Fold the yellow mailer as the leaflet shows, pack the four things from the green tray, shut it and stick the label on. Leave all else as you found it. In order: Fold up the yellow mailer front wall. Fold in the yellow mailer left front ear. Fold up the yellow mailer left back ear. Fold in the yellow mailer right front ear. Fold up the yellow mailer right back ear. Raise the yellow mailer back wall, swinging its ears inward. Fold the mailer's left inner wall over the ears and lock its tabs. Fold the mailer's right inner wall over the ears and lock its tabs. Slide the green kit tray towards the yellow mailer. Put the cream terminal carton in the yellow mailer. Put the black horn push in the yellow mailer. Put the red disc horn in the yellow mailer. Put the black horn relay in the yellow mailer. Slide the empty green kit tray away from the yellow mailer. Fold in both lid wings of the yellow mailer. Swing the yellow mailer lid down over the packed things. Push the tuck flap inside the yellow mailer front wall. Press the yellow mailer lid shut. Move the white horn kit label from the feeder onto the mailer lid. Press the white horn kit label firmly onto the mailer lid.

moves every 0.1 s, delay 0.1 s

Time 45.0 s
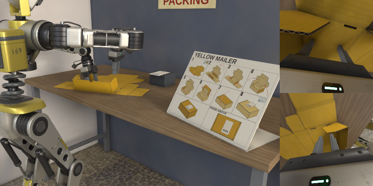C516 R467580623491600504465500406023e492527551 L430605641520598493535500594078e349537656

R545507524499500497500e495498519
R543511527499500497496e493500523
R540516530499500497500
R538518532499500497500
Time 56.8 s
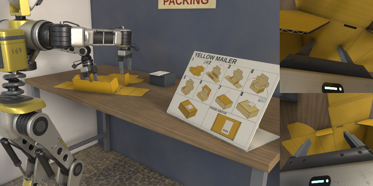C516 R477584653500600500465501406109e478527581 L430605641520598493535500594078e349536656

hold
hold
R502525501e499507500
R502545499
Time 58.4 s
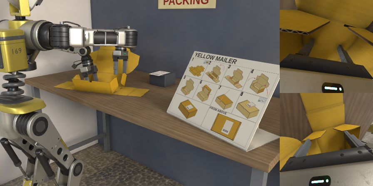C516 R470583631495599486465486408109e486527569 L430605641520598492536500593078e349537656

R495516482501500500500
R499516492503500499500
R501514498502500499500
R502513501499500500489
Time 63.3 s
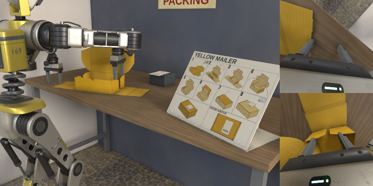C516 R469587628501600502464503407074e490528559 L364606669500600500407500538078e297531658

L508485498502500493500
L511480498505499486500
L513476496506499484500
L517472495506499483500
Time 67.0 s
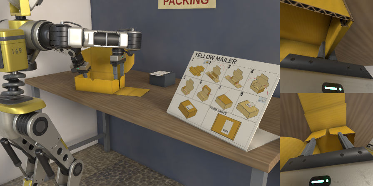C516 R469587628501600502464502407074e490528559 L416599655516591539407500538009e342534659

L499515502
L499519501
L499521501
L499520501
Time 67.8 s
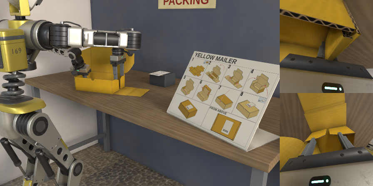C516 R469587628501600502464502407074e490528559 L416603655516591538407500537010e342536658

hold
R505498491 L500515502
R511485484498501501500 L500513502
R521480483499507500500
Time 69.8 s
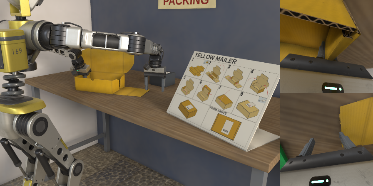C516 R519601607500600500407500537081e493531541 L416603655515591538407500537010e342536658

hold
hold
R501502501500500500500
R501503502
R502509504500499500500
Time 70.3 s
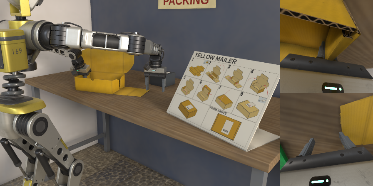C516 R519601607500600500407500537081e493531542 L416603655515591538407500537010e342536658

R502516505500498500500
R502517504500498500500
R500513502
R498507502
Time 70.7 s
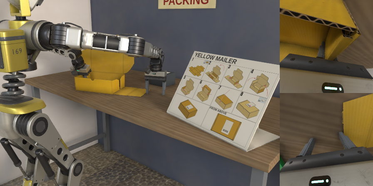C516 R520606608500600500407500535081e493533544 L416603655515591538407500537010e342536658

R496506503
R494506503
R492506504
R492506504
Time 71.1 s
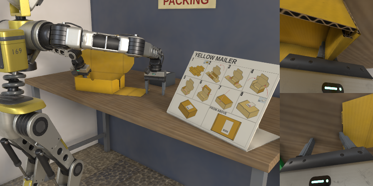C516 R519606608500600500406500535080e493533544 L416603655515591538407500537010e342536658

R492505505
R493499504
R493493504
R492486505506500504500
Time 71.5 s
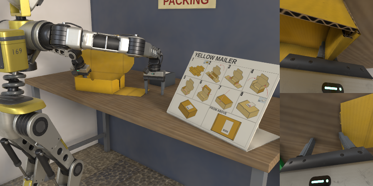C516 R518605608501600500407501536080e493533543 L416603655515591538407500537010e342536658

R489481507512500507500
R484476508516500509500 L500512502
R481473509516500509500
R478472510516501509500
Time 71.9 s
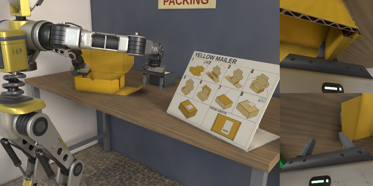C516 R515596610493598517408487536080e494531536 L416603655515591538407500537010e342536658

R475471511515502509500
R470471512515502509500
R466472514515503508500
R462477515514504508500
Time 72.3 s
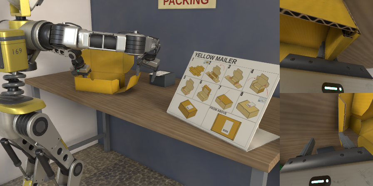C516 R503584614483590539411469534081e493529525 L416603655515591538407500537010e342536658

R459482516513504508503
R458488517508502505500e500495497
R458493518503500502504e502497509
R456503519
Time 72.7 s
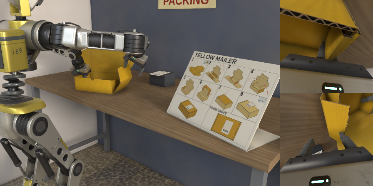C516 R486576621478581554416456532088e492527520 L416603655515591538407500537010e342536658

R457513519
R463520518
R470524517
R480526514
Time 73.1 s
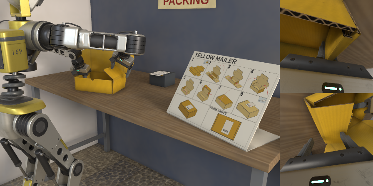C516 R468581629478581554416456532088e494529528 L416603655515591538407500537010e342537658

R488527511499500500489
R494526509499500498500
R499526507498500495481
R505523505497500492500
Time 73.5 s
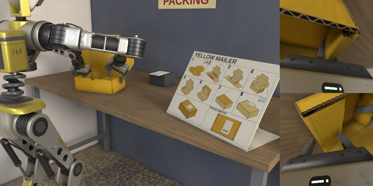C516 R463590633478582553416457532077e493534535 L416603655515591538407500537010e342537658

R507521503495500489490
R510516502495500487484
R511513502495500486490
R511510502495500486481
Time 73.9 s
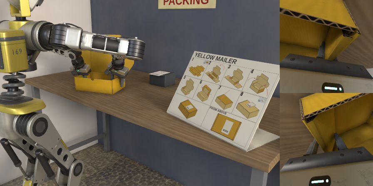C516 R466599634493588548409475534048e493536540 L416603655515591538407500537010e342537658

R511506502494501485470
R509502501495501486500
R509501500496500488500
R508502500497500492490
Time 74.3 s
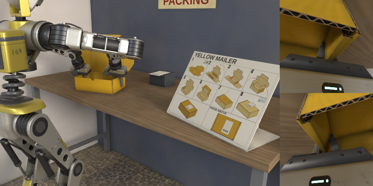C516 R469600634510591541407495535023e492536546 L416603655515591538407500537010e342537658

R507503500498500496490
R505503501499500498491
R504503501500500498493
R502503502500500499495
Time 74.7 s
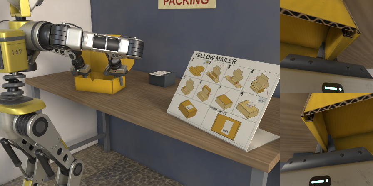C516 R470600633514591539407499536010e492536547 L416603655515591538407500537010e342537658

R502503502500499499495
R502503502500499500500
hold
R501505502500499500509
R501507502
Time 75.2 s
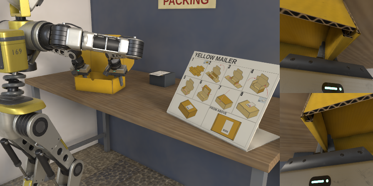C516 R470600633515591539407500536009e492536548 L416603655515591538407500537010e342537658

R501511502
R501516501
R501520500
R500521500
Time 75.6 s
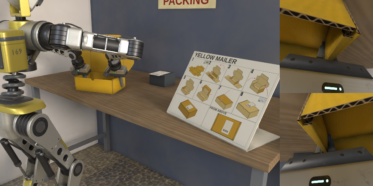C516 R471602634516590540407500536010e492537548 L416603655515591538407500537010e342537658

R500521500
hold
R501519500
hold
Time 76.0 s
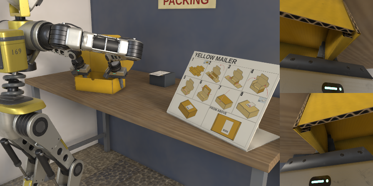C516 R470603634516591539407501536010e491538549 L416603655515591538407500537010e342537658

hold
hold
R501515500500499501516 L500508502502501499517
R501508500 L500502501e501496500
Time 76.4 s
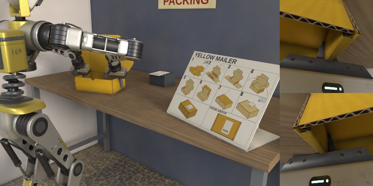C516 R470603634516591539407501536010e491538549 L416603655515591538407500537010e342537658

R500488499501499500500 L499485500
R500466497 L499467498
R498449496e505479491 L499454495
R499448494501501500500e505477491 L498453494
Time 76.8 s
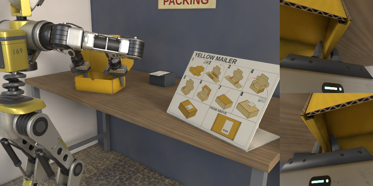C516 R470597633515591538407500536026e492535547 L415597655516591539407500537027e341532659

R507453491500505500500e504478490 L497455495
R516460487500510501500 L492459495500501501500
R530477482500518502500 L478472493497506502500
R543493478499524502500 L464486493494511504500
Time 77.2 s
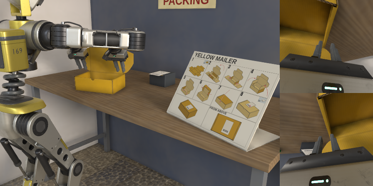C516 R473576629517591538409500543026e494526542 L413577652516591539408500538027e339522661

R548502476499527502500 L457497493493513505500
R548503475499527502500 L455501492493514505500e453497501
R549503475499527502500 L454503492493514504500e449497498
R548502475500527502503 L455503492493513504500
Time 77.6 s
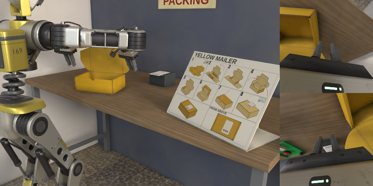C516 R492575618527592528432498573026e494525533 L396573649516595528416499554027e321520663

R548503475499527502500 L462503494494511504500
R548503474499527502500 L472502495495508504500
R547502475499527502500 L483502497497505502500
R547502474499527502500 L492501499
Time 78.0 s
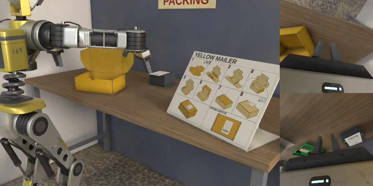C516 R513576607533593515466497594029e494525527 L380574647515597517426500568027e303520660

R546503475499527502500 L497501500499501501500
R546504475499527502500e501497505
R545509476500527502500
R544514476500527501500
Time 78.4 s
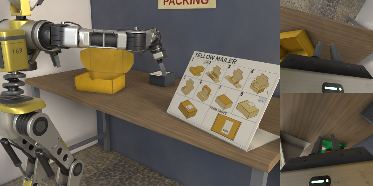C516 R533577596532595500507498600029e494525527 L378574646515598515428500570027e301520660

R542520476499527501500
R540522479499526502500
R533519483499522502500
R525514487499517501500
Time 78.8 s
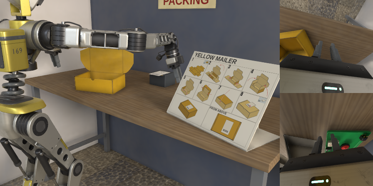C516 R551584586527596487545499589029e494527535 L378574646514598515428500569027e301520660

R514509492500510500500 L500500500
R507505496500504499500
R503502499500501499500
hold
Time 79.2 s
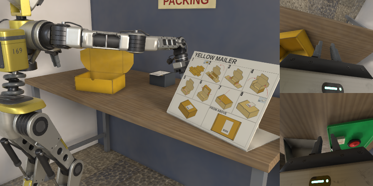C516 R559589581523596483560500580029e494529542 L378574646514598515428500569027e301520660

R500500501500500500500
hold
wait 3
R499499499
R499498499 L499499499
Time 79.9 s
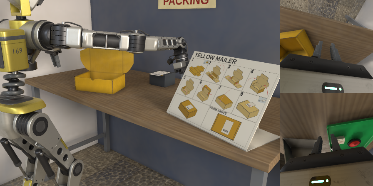C516 R559589582523596482560500580029e493529543 L378574646514598515428500569027e301520660

hold
hold
hold
B502500497
B511500488
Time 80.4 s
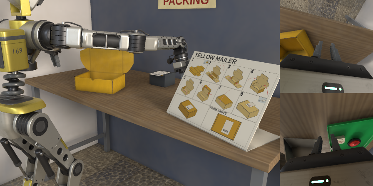C516 R559588581523596482560500580029e494529542 L378574646514598515428500569027e301520660

B523500478
R501502500 B526499475
L501501501500500500500 B517499483
R499499499 L499500499
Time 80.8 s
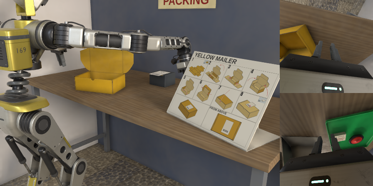C516 R564588578522596481564500576029e497529541 L386574652515598514432500573027e310520669

hold
hold
hold
hold
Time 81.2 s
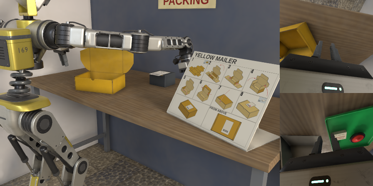C516 R564588577522596481565500576029e497529541 L388574653516598514432500574027e312520671

hold
hold
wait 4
R502513502
R504526503
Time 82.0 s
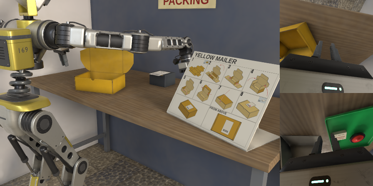C516 R565588577522596481565500576029e497529541 L388574653516598514432500574027e312520671

R503532502
R502529500
R500521500
R500513501
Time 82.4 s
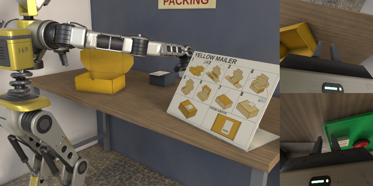C516 R566600577522596481565500576029e496534546 L388574653516598514432500574027e312520671

R500506500
R500502500
hold
R500500500500501500471
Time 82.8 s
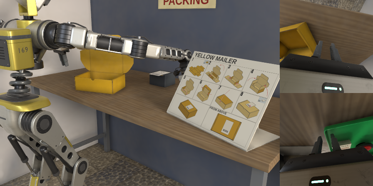C516 R566604577522596481565500576029e496536548 L388574653516598514432500574027e312520671

hold
hold
hold
hold
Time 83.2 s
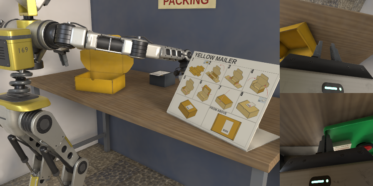C516 R566604577522596481566500575003e496536548 L388574653516598514432500574027e312520671

hold
R500499501
R496499504
R493499507
R494499506
hold
